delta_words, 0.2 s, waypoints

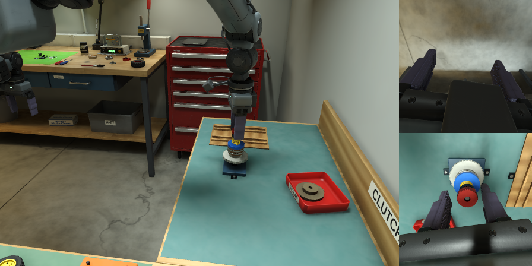R 112 389 773, 0 100 0, -5 0 100, 50. L -734 489 1150, 0 100 0, 95 0 -30, 94. Base. Camera 522, 0 46 89, 100 0 0

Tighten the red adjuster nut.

R up 1 away 1 tipaway 0 L right 0 B500500500
